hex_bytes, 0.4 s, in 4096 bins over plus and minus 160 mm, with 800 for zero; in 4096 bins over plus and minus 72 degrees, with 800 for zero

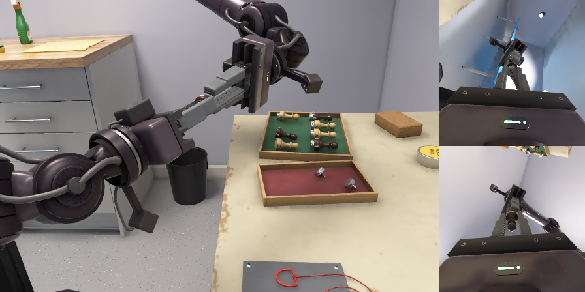R -36 159 460, 63 -11 77, -71 32 63, 26. L -15 153 488, -62 13 -78, 6 -98 -21, 19. Camera 350, -2 43 90, 100 5 0

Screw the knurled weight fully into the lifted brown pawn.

8018058017DF80CD9AFFF7F980480B809803D94E20
